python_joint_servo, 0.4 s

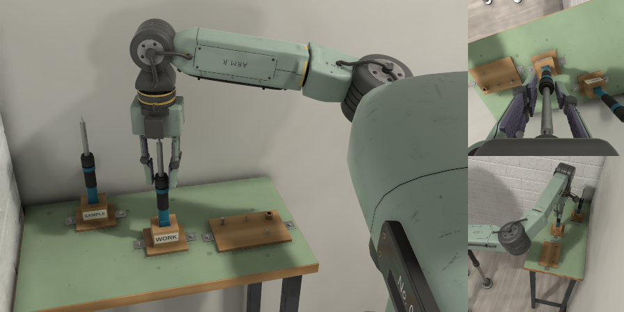R joints -3 108 -84 84 -73 98 92, 605 407 159, 0 0 -100, 5 100 0, 30. Torso joints 613. Base. Camera -206 294 692, 85 -2 -52, -1 -100 2
arm.servo_j([-0.052, 1.883, -1.463, 1.466, -1.270, 1.705, 1.600])
arm.gripper.move(0.030)
torso.move(0.613)
base.move(0.000, 0.000, 0.000)

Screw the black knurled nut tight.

arm.servo_j([-0.059, 1.829, -1.405, 1.465, -1.326, 1.757, 0.694])
